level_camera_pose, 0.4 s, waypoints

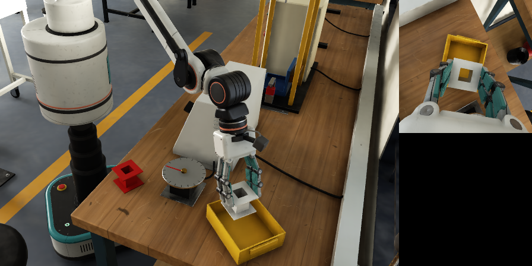R 123 648 640, 16 94 -32, -90 0 -45, 63. Camera 1619, 2 60 80, 100 -4 0
R531662410516594468410500455063

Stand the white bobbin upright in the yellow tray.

R532663409516593468410500456061
